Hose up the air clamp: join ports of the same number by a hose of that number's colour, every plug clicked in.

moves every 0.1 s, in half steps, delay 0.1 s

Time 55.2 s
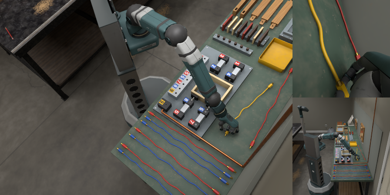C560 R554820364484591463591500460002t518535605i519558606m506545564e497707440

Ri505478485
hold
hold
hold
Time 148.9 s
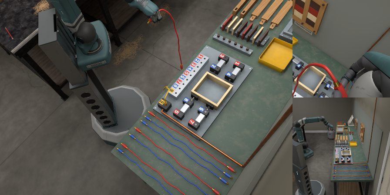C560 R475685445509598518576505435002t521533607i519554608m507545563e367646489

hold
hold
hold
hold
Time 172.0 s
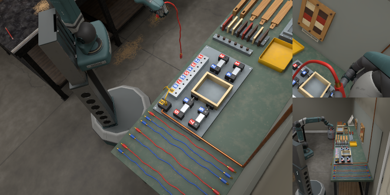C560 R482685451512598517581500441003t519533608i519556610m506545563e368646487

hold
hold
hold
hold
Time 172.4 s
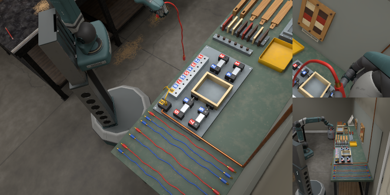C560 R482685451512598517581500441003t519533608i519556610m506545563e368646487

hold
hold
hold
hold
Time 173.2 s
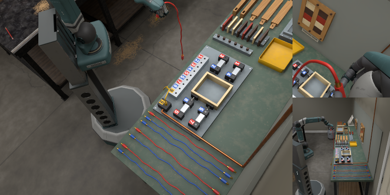C560 R482685451512598517581500441003t518533608i519556610m506545563e368646487

R514498525498492498500
R528498546499486496500
R543500568499482496500
R552500582499478494500
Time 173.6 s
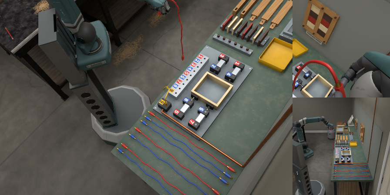C560 R485685456513598517584498446003t518533608i519556610m506545563e368646487

R555498591499476494500
R556500595501476492500
R556508597501478492500
R552520595503480492500
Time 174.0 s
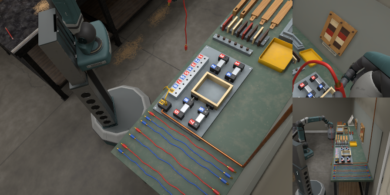C560 R496685474514597518592494461003t518533608i519556610m506545563e374645484

R547538590505484495500
R541556580507488495500
R531576564507494495500
R520592548509498497500
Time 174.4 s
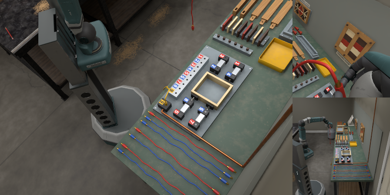C560 R508695494515596523596491473003t518533608i519556610m506545563e384645484

R510600534508502499500
R504602523508504499500
R501604518508504499500
R504606513508506499500
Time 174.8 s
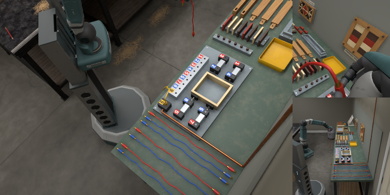C560 R510714500516595527596492471003t518533608i519556610m506545563e388646485

R513602504508508499500
R523600494509510495500
R538592480510514492500
R550582468510516488500
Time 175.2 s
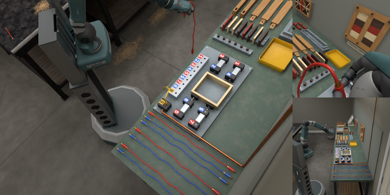C560 R514740501520592533593493464003t518533608i519556610m506545563e403649485

R562568458509516483500
R570558449509516481500
R573552446507516481500
R573548444508516479500
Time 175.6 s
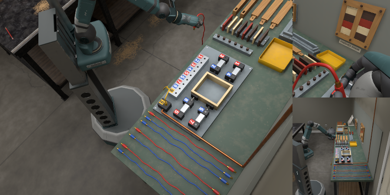C560 R529754492534587536587485452003t518533608i519556610m506545563e421657483

R575548446510516479500
R574550448509516481500
R575552454511514482500
R574556460513514482500
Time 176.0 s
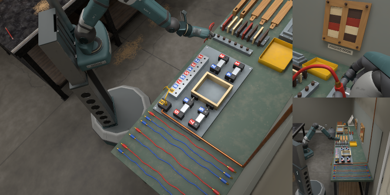C560 R545765481550579537578478442003t518533608i519556610m506545563e437670480

R572560470517514485500
R571560478519512487500
R565560487520510489500
R556560492522510490500
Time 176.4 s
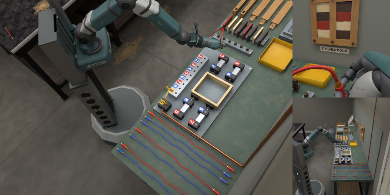C560 R559777477560569540571478433003t518533608i519556610m506545563e448683478

R540554495520510491500
R521548496517508495500
R509540495513506496500
R503534496511506498500
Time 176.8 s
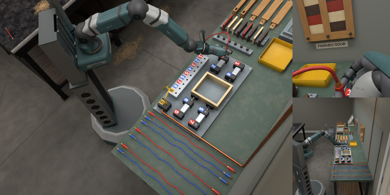C560 R569790476566559546565486425003t518533608i519556610m506545563e457700477

R501532496510504500500
R500526498510504500500
R500514498
hold
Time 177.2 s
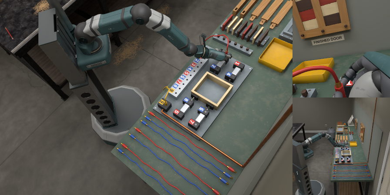C560 R569796476568555548562491422003t518533608i519556610m506545563e458705477

hold
R500498500
Rt501525482
hold
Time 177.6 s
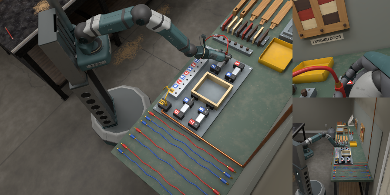C560 R569796476568555548562491422003t518533608i519556610m506545563e458705477

hold
hold
Rt506524484i507472473
hold
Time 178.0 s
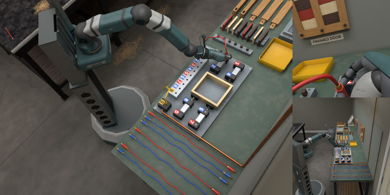C560 R569796476568555548562491422000t512535606i519555609m506545563e458705477

Rt509521487i506474476
hold
hold
hold
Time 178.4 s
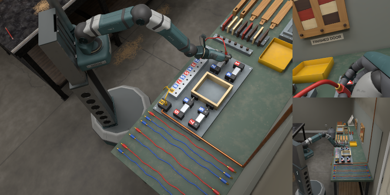C560 R569796476568555548562491422000t511535605i519555608m506545563e458705477

hold
Rt510521487
hold
hold
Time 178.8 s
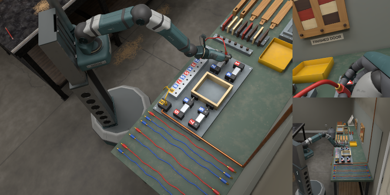C560 R569796476568555548562491422000t511535605i519555608m506545563e458705477

hold
hold
Rt511522487
hold
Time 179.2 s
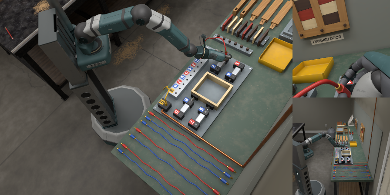C560 R569796476568555548562491422000t511535605i519555608m506545563e458705477

hold
hold
hold
hold
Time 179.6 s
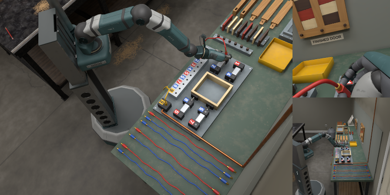C560 R569796476568555548562491422000t511535605i519555608m506545563e458705477

hold
hold
hold
Rt512522487
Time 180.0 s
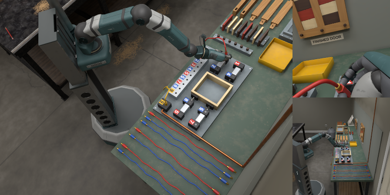C560 R569796476568555548562491422000t511535605i519555608m506545563e458705477

hold
hold
hold
hold
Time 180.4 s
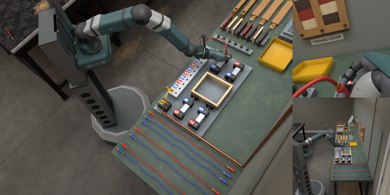C560 R569796476568555548562491422001t514535606i519555609m506545563e458705477

hold
hold
hold
hold
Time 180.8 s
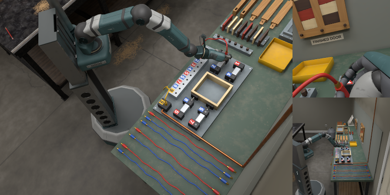C560 R569796476568555548562491422001t516534606i519555609m506545563e458705477

hold
hold
hold
hold
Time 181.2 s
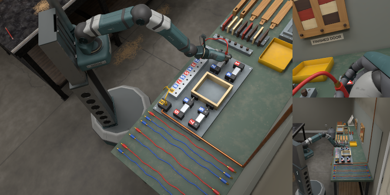C560 R569796476568555548562491422001t518534606i519555609m506545563e458705477

hold
hold
hold
hold
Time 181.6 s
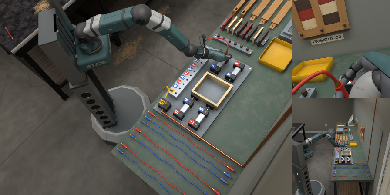C560 R569796476568555548562491422001t518534606i519555609m506545563e458705477

hold
hold
hold
hold
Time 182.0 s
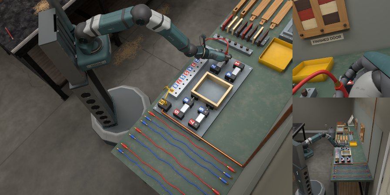C560 R569796476568555548562491422001t518534606i519555609m506545563e458705477

hold
hold
hold
hold
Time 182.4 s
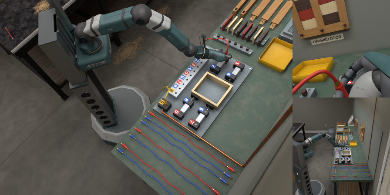C560 R569796476568555548562491422002t518534606i519555609m506545563e458705477

hold
hold
hold
hold
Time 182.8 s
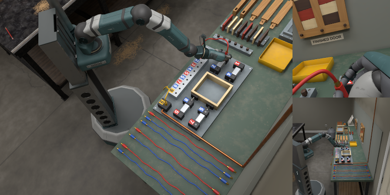C560 R569796476568555548562491422002t519534606i519555609m506545563e458705477

hold
hold
hold
R502502500507502495500
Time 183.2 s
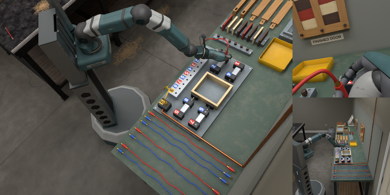C560 R569796476568555548562491422002t519534606i519555608m506545563e458705477

R504506501514506492500
R504508503516506493500t504523488i507474476
R504508503514504492500
R502506502509502495500
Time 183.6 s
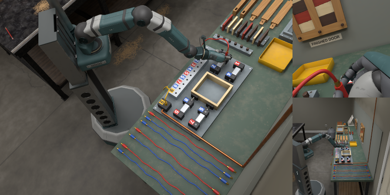C560 R570797476572548550560494420002t519534606i519555608m506545563e459708477

R500506500
R500508498
R500510498500500500500
R500508500
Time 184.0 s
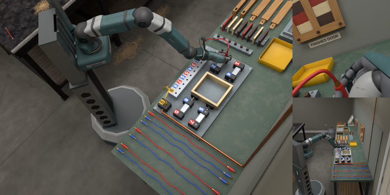C560 R570799477574545551559496419002t519533607i519555608m506545563e460710477

hold
R498500500
hold
hold
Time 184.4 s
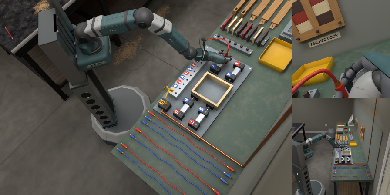C560 R570800477574545551559496419002t519533607i519555608m506545563e460711477

R498506500
R498512500500500498500
R496516499
R496520499
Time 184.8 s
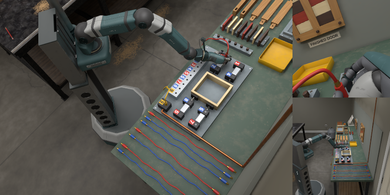C560 R570800477574544551558495419002t519533606i519555608m506545563e460712477

R496516499
hold
hold
hold
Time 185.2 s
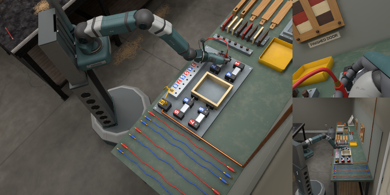C560 R570801476574544551558495419002t519533606i519555608m506545563e460713477

hold
R498506500t502518491i505479482
R500500498500500500500t501506497i502491495
R498490500t500499500i500501500
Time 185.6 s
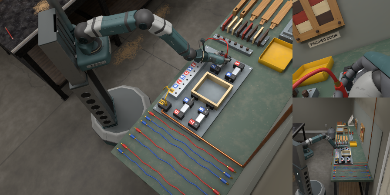C560 R570801476574544551558495419002t519533607i519555609m506545563e460712477

R496478499t500497500i499503500
R498474500t500495499i499504499
R498478502t499493500i498509498m500499505
R498490502t499494500i499508499m500500506
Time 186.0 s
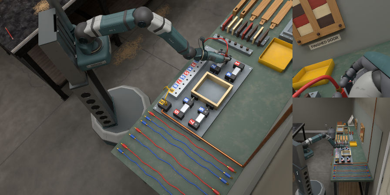C560 R569797476574543551558495419010t519528606i518560608m506545564e459708477

Rt499500500i499505500m500500506
Rt500504500i500501500m500500506
Ri500499500m500499505
Rt500505500i501495500m500499504
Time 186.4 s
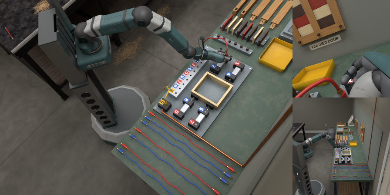C560 R569796476574544551558495419012t518528607i517565608m506544572e459708477

R502498502t500504500
R501498504502500498500i501495500
R501498504t500502500i501495500
R500500502500500500500t499502500i500495500
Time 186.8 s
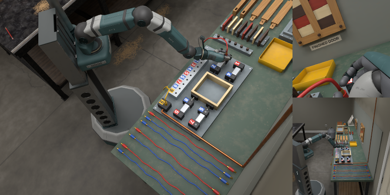C560 R569796477575543551558495419005t518532607i518560608m506543574e459708477

Rt500502500i500495500
R500500500t500503500i500495500
Rt500504500i501495500
Rt500502498i501496498
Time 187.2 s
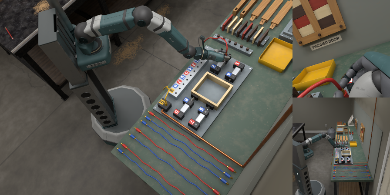C560 R569796477574543551559495419000t518534607i519555609m506543574e459708477

R500504500t501510494i502490494m500500498
R500510498t502516490i503484489m500500497
R500516498t502518490i503484489m500500497
R500522500m500500497
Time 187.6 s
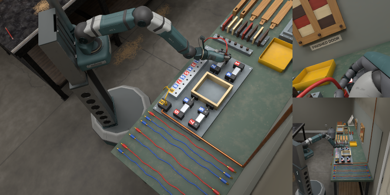C560 R570797477575542551558495419000t518536606i519553607m506544571e459709477

R500528502m500500497
R498532502m500500497
R498530502m500500497
hold
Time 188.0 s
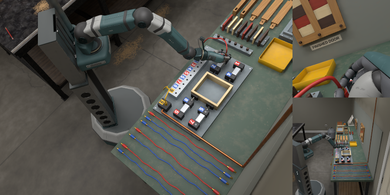C560 R570798477575542551559494419000t519536605i520553607m506544568e460711477

Rt501516492m500500497
hold
R498522502m500500497
R498520502i503485491
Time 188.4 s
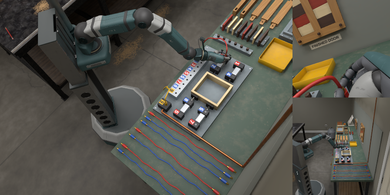C560 R570799477575542551559494419000t519536605i520553607m506544565e460711477

R500512500500500500500t500507498i501494497m500500501
R499502496t496490506i498513505m500500506
R484492487502502498500t496478508i496527507m500500508
R467484480500504500500t497477507i495530506m500501507
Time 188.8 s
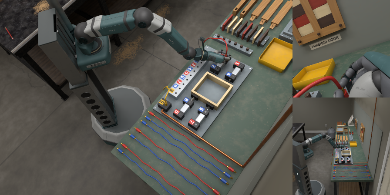C560 R568798476575542551558495419010t516528610i518564611m506543569e459709476

R446464486497502504500t497482502i497520502m500500505
R429448500492498509500t499492500i499507500
R421440510489496514500
R420436518487494516500i500499500
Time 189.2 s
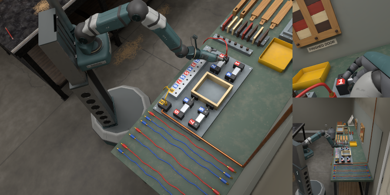C560 R554788475572549549559494419037t514511612i515583614m506543574e453692476

R417434524487492518500t501500500
R415436522487490518500
R412440513484492520500
R411444500484492522500
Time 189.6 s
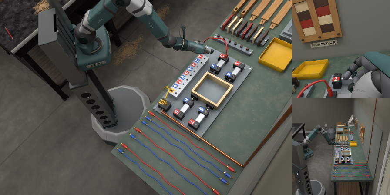C560 R537776478564561547563494423037t515511612i515582614m506543574e442675478

R412454480484494522500
R413464462482496521500
R420478445482500523500
R425488430484502524500
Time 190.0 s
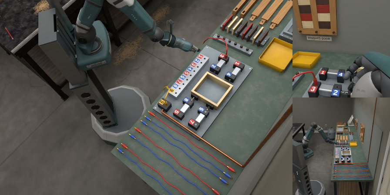C560 R518768471552575540567494426037t515511612i515582614m506543574e424659477

R430496423484504522500
R435498417484504522500
R436500416486504522500
R434502413488506522500
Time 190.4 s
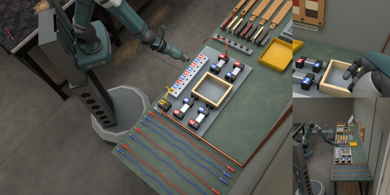C560 R501767452538588529565496424037t515511612i515582614m506543574e410652473

R434502411490506523500
R436502412490506523500
R434500411492506523500
R434502411494506523500
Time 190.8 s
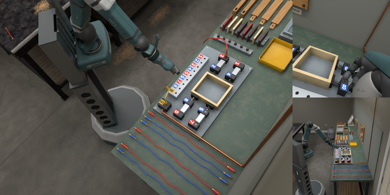C560 R486768434524595521562502421037t515511612i515582614m506543574e403650470

R435502409496504524500
R433504409496504524500
R432514411498504522500
R432526415498502522500
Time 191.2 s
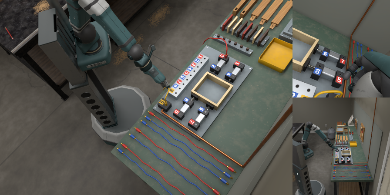C560 R472770416509598519558510419037t515511612i515582614m506543574e401651465

R436546426498498522500
R442568439500496520500
R453586457499492516500
R462596475498490512500
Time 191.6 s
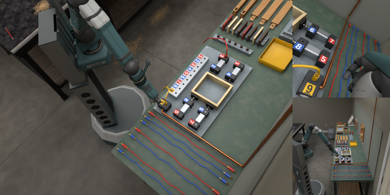C560 R459784403494598519559519421037t515511612i515582614m506543574e406656453

R468594486498490510500
R475586492499492508500
R481568495499494506500
R486546498499496504500
